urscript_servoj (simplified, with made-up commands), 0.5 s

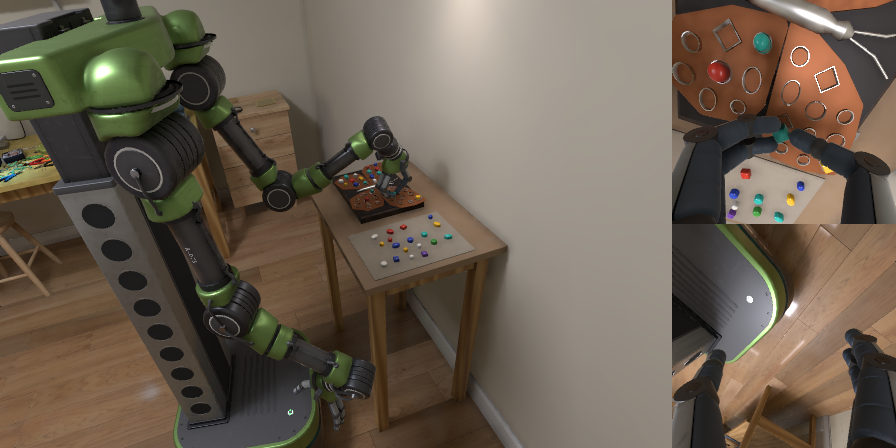R joints 17 0 57 15 -112 24, 257 -248 456, -29 8 -95, 73 -63 -28, 126, tips 0 -75 146, 12 74 147, -12 74 147. L joints -5 18 105 -18 -91 -155, 588 204 823, -7 -3 -100, 90 43 -7, 9, tips 0 14 129, 12 -12 130, -12 -13 130. Torso joints 500. Base. Camera 329 -868 1505, 5 81 -58, 99 -12 -9
right: servoj([0.2976, 0.0009, 0.9981, 0.2651, -1.9504, 0.4138])
right: rq_move(0)
right: set_thumb([0.000, -0.075, 0.146])
right: set_index([0.012, 0.074, 0.147])
right: set_middle([-0.012, 0.074, 0.147])
left: servoj([-0.0895, 0.3131, 1.8356, -0.3062, -1.5907, -2.7015])
left: rq_move(236)
left: set_thumb([0.000, 0.014, 0.129])
left: set_index([0.012, -0.012, 0.130])
left: set_middle([-0.012, -0.013, 0.130])
set_torso([0.500])
set_base([0.000, 0.000, 0.0000])

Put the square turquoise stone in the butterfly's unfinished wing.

left: servoj([-0.0850, 0.3029, 1.8259, -0.3040, -1.5716, -2.6866])
left: rq_move(242)
left: set_thumb([0.000, 0.013, 0.128])
left: set_middle([-0.012, -0.011, 0.129])
set_base([0.000, 0.000, -0.0001])
